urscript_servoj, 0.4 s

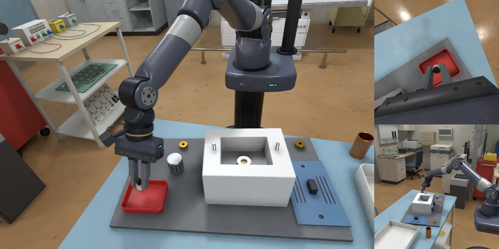R joints 23 66 45 10 45 -21, 729 -256 887, 43 -5 -90, -14 -99 -1, 20. Torso joints 507. Base. Camera 1026 -6 1345, -73 -25 -63, -23 97 -12
servoj([0.4043, 1.1501, 0.7892, 0.1741, 0.7793, -0.3614])
rq_move(208)
set_torso([0.507])
set_base([0.000, 0.000, 0.0000])

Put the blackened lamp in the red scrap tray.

servoj([0.4045, 1.1894, 0.7912, 0.1818, 0.7398, -0.3728])
rq_move(231)
